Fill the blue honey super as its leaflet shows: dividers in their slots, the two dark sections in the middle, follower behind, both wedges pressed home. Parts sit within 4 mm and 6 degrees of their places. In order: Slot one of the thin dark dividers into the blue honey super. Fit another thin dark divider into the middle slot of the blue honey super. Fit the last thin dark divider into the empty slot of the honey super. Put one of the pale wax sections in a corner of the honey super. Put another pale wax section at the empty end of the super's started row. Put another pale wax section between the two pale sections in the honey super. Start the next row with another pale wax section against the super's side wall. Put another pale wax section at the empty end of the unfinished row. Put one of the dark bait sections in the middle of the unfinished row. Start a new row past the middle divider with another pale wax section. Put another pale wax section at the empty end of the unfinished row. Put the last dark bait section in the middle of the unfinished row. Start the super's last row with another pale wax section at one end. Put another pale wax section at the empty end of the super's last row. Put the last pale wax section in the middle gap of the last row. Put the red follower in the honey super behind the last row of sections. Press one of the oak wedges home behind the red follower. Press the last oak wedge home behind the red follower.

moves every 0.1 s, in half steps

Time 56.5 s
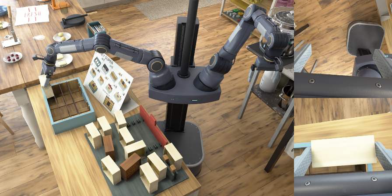C544 R343785578458589481458500591107e442714578 L646722508500600500400500504110e646673585

R500508502
R504508501498500502500
R507506503e503498493
hold
hold
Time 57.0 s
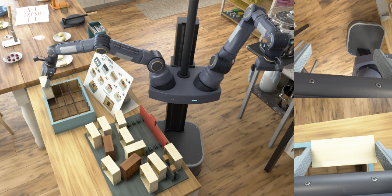C544 R343787578457588480458500591107e442714577 L646722508500600500400500504110e646673585

hold
R505512505499500504500
R508528509496500509500
R510544508496500511500
R508550509496502509500
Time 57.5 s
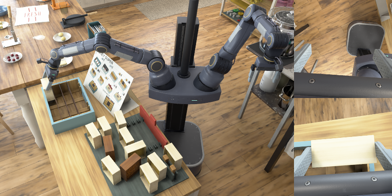C544 R344794579452585478458499591107e443713578 L646722508500600500400500504110e646673585

R507558505
R503560504
R502550502
R500536502500500500510
R502518502
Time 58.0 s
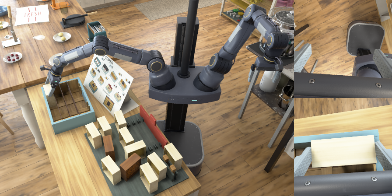C544 R344806580452585478459500591107e440719579 L646722508500600500400500504110e646673585

R502506502
hold
hold
hold
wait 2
R502464502
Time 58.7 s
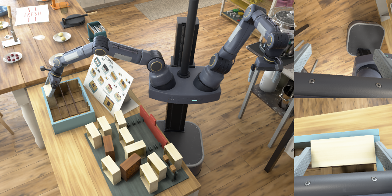C544 R344807580452585478459500591110e440719579 L646722508500600500400500504110e646673585

R506434497
R525428471500498500500
R552456442502496500500
R569478420502496500500
R574492415504496497500
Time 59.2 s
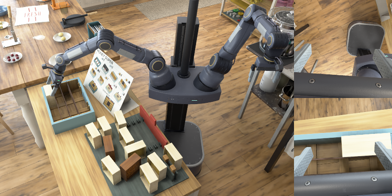C544 R354795567452585478457499590110e448706574 L646723508500600500400500504110e646673585

R577498411504496497500
R579498408502496498500
R581500408502496498500
R579500410502496498500
R577500411504496497500e548476449
